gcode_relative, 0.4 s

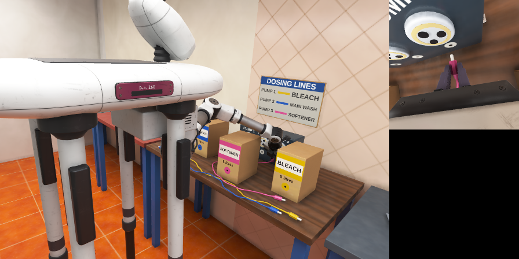R 936 -19 67, 53 22 -82, 0 -96 -26, 16. Base. Camera -277 -638 624, 65 70 -30, 74 -67 5

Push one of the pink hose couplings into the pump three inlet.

G91 G1 X9.5 Y-0.3 Z-2.2 A0.0 B0.0 C-0.7 S0.0
